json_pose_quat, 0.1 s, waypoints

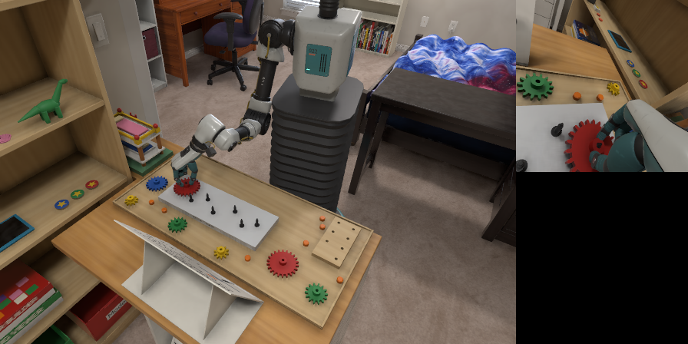R 494 -330 56, 5 2 -100, 61 -79 1, 8, tips 15 31 124, 16 62 126, 7 46 62, -10 43 56, -22 42 51. Base. Camera 1252 231 886, -71 -27 -65, -37 93 1
{"arm": {"position": [0.494, -0.330, 0.056], "rotation": [0.003, -0.946, -0.324, -0.028], "gripper": 0.008, "thumb": [0.015, 0.031, 0.124], "index": [0.016, 0.062, 0.126], "middle": [0.007, 0.046, 0.062], "ring": [-0.010, 0.043, 0.056], "little": [-0.022, 0.042, 0.051]}, "base": [0.000, 0.000, 0.000]}

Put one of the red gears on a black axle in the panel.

{"arm": {"rotation": [0.003, -0.944, -0.328, -0.026], "gripper": 0.000, "thumb": [0.016, 0.033, 0.123], "index": [0.016, 0.058, 0.125], "middle": [0.007, 0.045, 0.063], "little": [-0.021, 0.041, 0.052]}, "base": [0.000, 0.000, -0.001]}
